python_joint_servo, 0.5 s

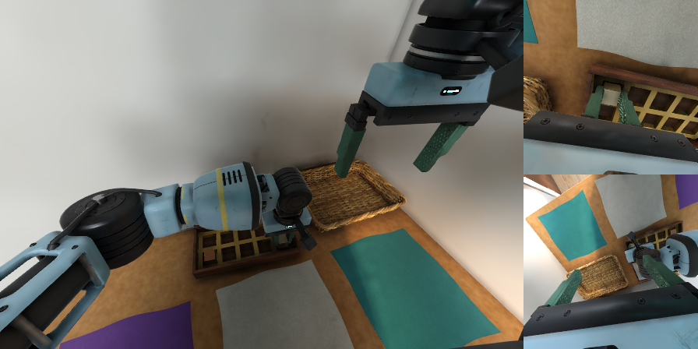R joints 132 44 -65 116 -63 115 -99, 384 -197 358, 0 0 -100, 0 100 0, 110. L joints 103 -3 -91 79 75 -87 89, 458 -92 33, 1 1 -100, -12 99 0, 28. Torso joints 397. Base. Head -6 43. Camera 200 -8 526, 73 -7 -68, -10 -99 0
right.servo_j([2.296, 0.762, -1.137, 2.028, -1.108, 2.009, -1.730])
right.gripper.move(0.110)
left.servo_j([1.794, -0.046, -1.585, 1.381, 1.306, -1.525, 1.556])
left.gripper.move(0.028)
torso.move(0.397)
base.move(0.000, 0.000, 0.000)
head.move(-0.101, 0.749)

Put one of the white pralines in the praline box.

left.servo_j([1.789, -0.047, -1.586, 1.379, 1.301, -1.523, 1.555])
left.gripper.move(0.026)
head.move(-0.103, 0.748)
